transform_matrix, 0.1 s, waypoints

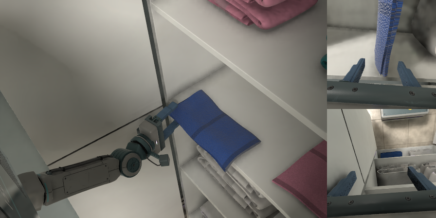R 475 -240 940, 0 0 -100, 0 100 0, 110. L 561 351 850, 96 26 -5, -5 -1 -100, 69. Camera 188 -330 1759, 30 59 -75, 81 -57 -13
right matrix: -1.000 0.000 -0.002 0.475 0.000 1.000 -0.001 -0.240 0.002 -0.001 -1.000 0.940; gripper: 0.110
left matrix: 0.259 -0.047 0.965 0.561 -0.966 -0.006 0.259 0.351 -0.006 -0.999 -0.047 0.850; gripper: 0.069

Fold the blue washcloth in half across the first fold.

right matrix: -1.000 0.000 -0.001 0.475 0.000 1.000 -0.001 -0.240 0.001 -0.001 -1.000 0.940
left matrix: 0.253 -0.048 0.966 0.559 -0.968 -0.004 0.253 0.351 -0.008 -0.999 -0.048 0.858; gripper: 0.009
